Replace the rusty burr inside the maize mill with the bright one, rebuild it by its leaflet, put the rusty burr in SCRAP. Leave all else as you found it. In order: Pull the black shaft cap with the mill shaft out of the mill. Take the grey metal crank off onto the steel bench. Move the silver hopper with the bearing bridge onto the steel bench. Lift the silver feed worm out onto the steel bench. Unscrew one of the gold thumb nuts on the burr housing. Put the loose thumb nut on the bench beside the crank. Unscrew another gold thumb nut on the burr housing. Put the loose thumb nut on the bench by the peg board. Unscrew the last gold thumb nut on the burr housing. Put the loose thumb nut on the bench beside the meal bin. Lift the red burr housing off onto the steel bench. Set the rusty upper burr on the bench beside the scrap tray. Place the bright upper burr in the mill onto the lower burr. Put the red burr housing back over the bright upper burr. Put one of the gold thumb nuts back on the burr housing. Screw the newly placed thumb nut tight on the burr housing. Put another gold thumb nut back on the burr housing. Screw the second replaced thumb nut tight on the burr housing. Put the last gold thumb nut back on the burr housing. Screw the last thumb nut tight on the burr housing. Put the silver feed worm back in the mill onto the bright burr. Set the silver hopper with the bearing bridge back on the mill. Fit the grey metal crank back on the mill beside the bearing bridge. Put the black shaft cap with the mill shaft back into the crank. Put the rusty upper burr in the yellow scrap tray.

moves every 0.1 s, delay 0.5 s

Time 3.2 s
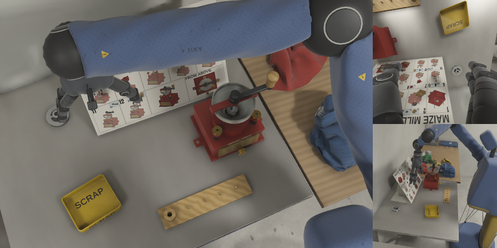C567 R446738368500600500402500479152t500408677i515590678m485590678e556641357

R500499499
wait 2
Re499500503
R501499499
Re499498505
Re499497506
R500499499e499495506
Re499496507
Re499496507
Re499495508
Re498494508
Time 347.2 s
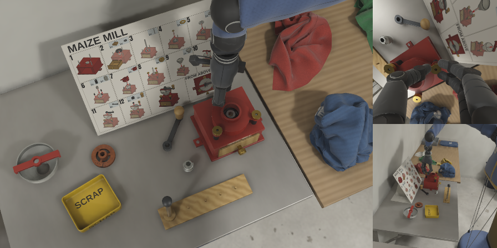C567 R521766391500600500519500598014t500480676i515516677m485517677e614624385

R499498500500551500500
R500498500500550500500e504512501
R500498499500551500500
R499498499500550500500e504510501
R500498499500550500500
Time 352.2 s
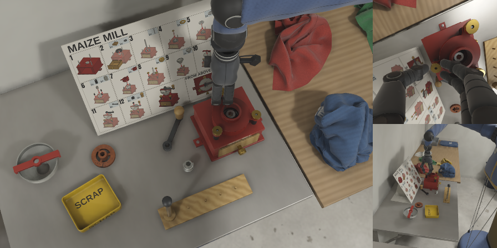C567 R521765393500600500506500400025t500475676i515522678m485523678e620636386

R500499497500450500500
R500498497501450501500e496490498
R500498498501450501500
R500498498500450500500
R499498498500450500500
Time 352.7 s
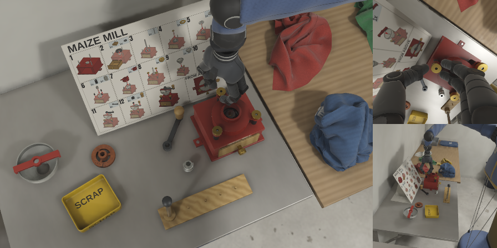C567 R521765392500600499588500452026t500475676i515524678m485522677e617632386

R500499498500449500500e495490499
R500498498500449500500
R500498498500450500500
R501499498500450500500e495492499
R501500499500459501500t500504500i500495500m500496500
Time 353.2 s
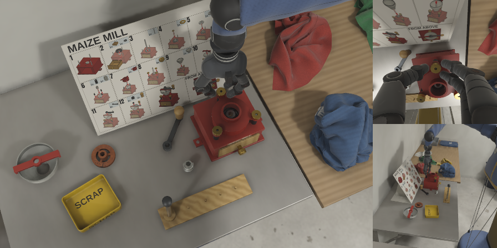C567 R521765392500600499595500532026t500475676i515524678m485523678e616628385

R499499499500476501500e501501500
R500500498500491500500e503509502
Rt500504500i500496500m500496500
Rt500501500i500499500m500500501
Rt500505498i500496498m500497499
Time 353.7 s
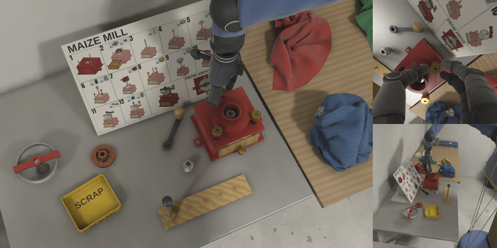C567 R521765392501600499533500594026t500475676i515524678m485523678e612622385

Rt500510496i500493497m500494497
R500499499501509500500t500512495i500491496m500491496
R499498499500528500500t500509497i500494498m500494498
R499498499500544500500t500510496i500494498m500493498
R499498499500549500500t500511496i500493498m500492498e505513502
R499498499500550500500
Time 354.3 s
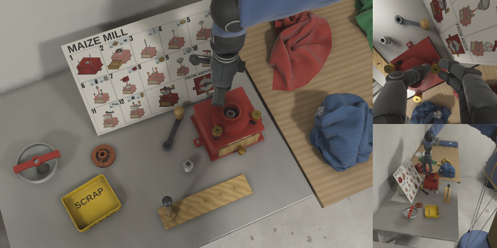C567 R521766392500600499519501598016t500479676i515517677m485519678e613623385

R499498499500550499500t500512496e504512502
R500498500500550499500i500492498m500490497e504510501
R499498500500550500500
R500499499500551500500e507512501
R500499499500550500500
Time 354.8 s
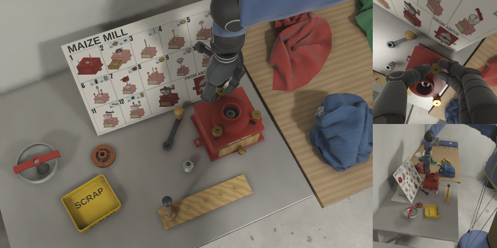C567 R521766392500600499573501568014t500481676i515516677m485518677e615627386

R500499499500550500500
R500498499500549500500e504509500
R500499499500550500500
R499498499500550500500
R500498499500550500500e504511501
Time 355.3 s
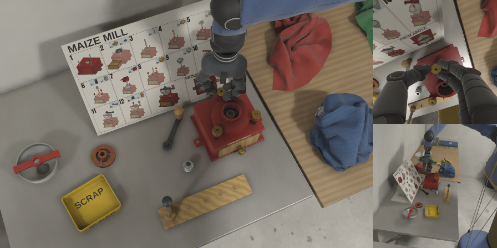C567 R521766392500600499598500482013t500481676i515516678m485518678e618632386

R500499499500550499500
R499499498500551500500
R500499498500551500500e504510500
R500499498500550500500
R499498498500550500500e503508500
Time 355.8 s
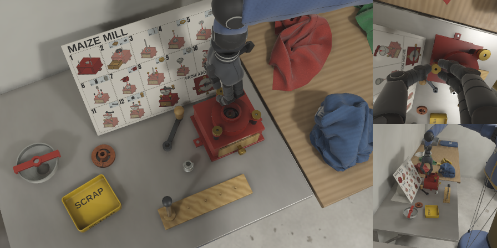C567 R521766393499600500547500412013t500481676i515516678m485518678e620637386

R499498498500550500500
R499499498500550500500e503507500
R499499498500550500500
R499498498500550500500
R499499498500550500500e501509501
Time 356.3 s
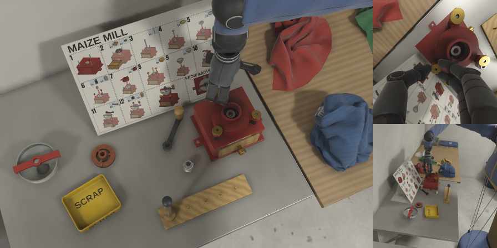C567 R522766393500600500458500409013t500481676i515516678m485517678e622641387

R499499498500550500500
R498499498500550500500
R499499498500551500500e502509499
R499499498500551500500
R498498498500550500500
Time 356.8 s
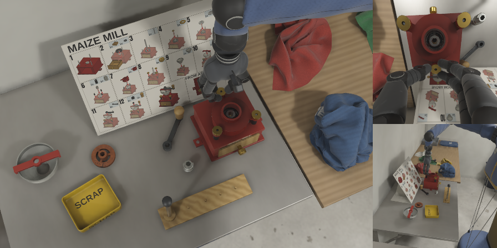C567 R522766392500600501402500479013t500481676i515516678m485517678e623645387

R498498499499549500500e501506501
R499499499500538500500t500506498i500497499m500496499
R499499499500521500500t500500499i500501500m500501500e499495500
R500498498500497500500t500499500i500502500m500502500e498486499
R500498499500475500500t500497500i500503500m500503500e497484499
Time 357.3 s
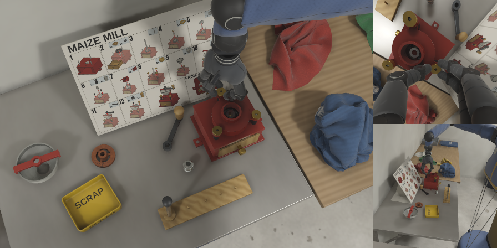C567 R522766392500600501424500565013t500481676i515516678m485517678e624649387

R500497499500462500500t500497500i500504500m500504500
R501497499500456500500t500497500
R501497500501452500500e500494500
R501498500501450500500t500499500i500503500m500502500
R500498499500450500500e498494500
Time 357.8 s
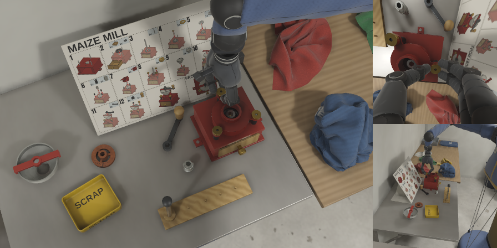C567 R522766392500600500451500587017t500479676i515517678m485519678e623647387

R499499499500450500500
R499498500500450500500i500502500e500491499
R500498500500450500500i500501500
R499498500500450500500
R499498499501450501500e499492499
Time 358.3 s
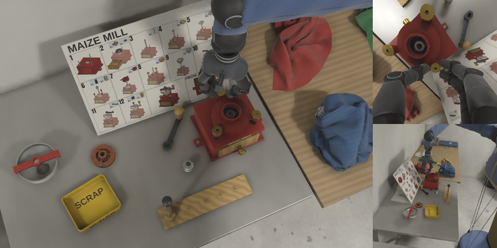C567 R522765392500600500401500513025t500475676i515522678m485523678e622642387

R499498499501452501500
R499498499500453500500e501500500
R499499499500453500500
R499499499500451500500
R499498498501450500500
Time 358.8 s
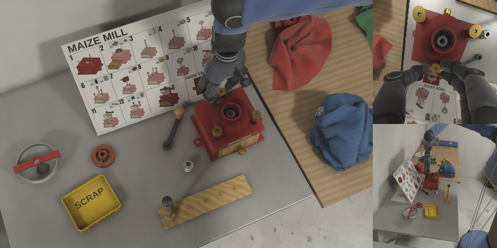C567 R522765393500600500423500436026t500475676i515523678m485523678e621639386

R499499498501450500500e496492500
R499499498501449500500i500502501
R499498499500450500500
R499499498500450500500i500501500e497494500
R499498498500450501500
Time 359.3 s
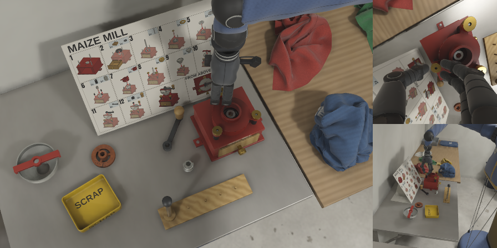C567 R521765393500600499500499400025t500475676i515522677m485523678e620636386

R499498497501450501500e496491499
R500499497501450500500
R499498498500450500500e494490499
R500498498500450500500
R500498499500450500500
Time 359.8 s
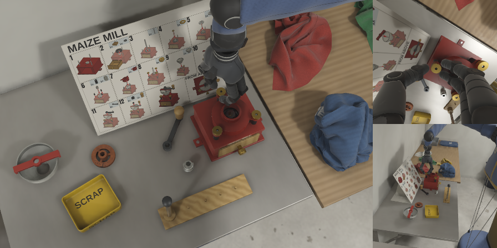C567 R521765393500600499580500440025t500475676i515524678m485522678e618632386

R500498498500450500500e495491499
R500498498500450501500
R500498497501450501500e495490498
R501500498501450500500
R500499498500454500500t500504500i500496500m500495500
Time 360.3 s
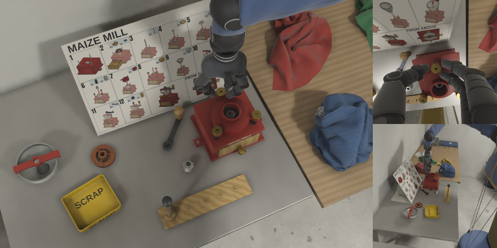C567 R521765392500600499596500527026t500475676i515524678m485523678e615626385

R501500498500471500500
R500500499500487500500t500504500i500496500e503506501
Rt500504500i500495500m500497500
Rt500503499i500499499m500498499
Rt500507497i500496498m500495498
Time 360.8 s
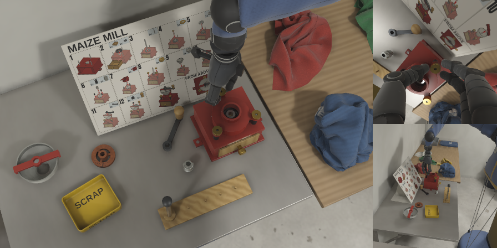C567 R521766392500600500530500595025t500476676i515524678m485523678e611620384

Rt500511495i500494497m500492497
R499499499500504500500t500512495i500493498m500492497
R499498499500522500500m500492497
R499498499500541500500t500512496i500493498m500491497
R499498500500550500500
R499498500500550500500e505512502
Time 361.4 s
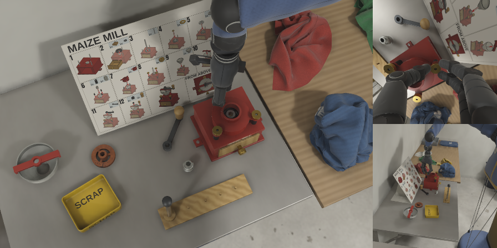C567 R521766392500600499519500598016t500480676i515518677m485518677e612621384

R499498500500551499500
R499498500500550499500
R499498500500550500500e506512501
R499498500501550500500
R500498500501550500500
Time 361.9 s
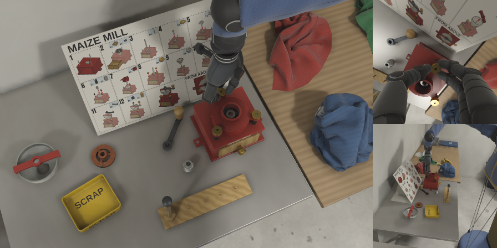C567 R521766392500600499570501572014t500480676i515517677m485516677e614625385

R500498500500550500500e506512501
R500499500500550500500
R500498500500550500500e504511501
R500498499500550500500
R500499499500551500500e504510501
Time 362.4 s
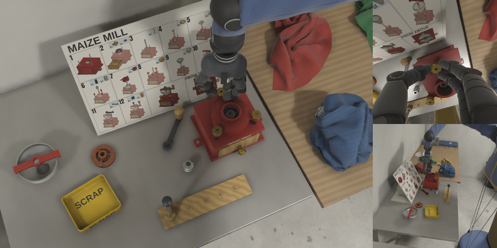C567 R521766392500600500598500479014t500481676i515517677m485517677e617631386

R501498499500551500500
R501498498500550500500e504509500
R500499498499550500500
R500498498499550500500
R500498498500550499500e502508501
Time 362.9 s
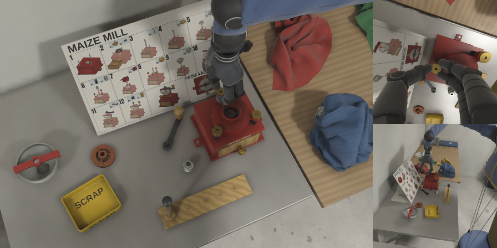C567 R521766393499600500551500414013t500481676i515518677m485517677e619635386

R500499497500550499500
R499498497500550500500i500491497e503507500
R500498497500550500500
R500498497500551500500
R499498497500551500500e503508500
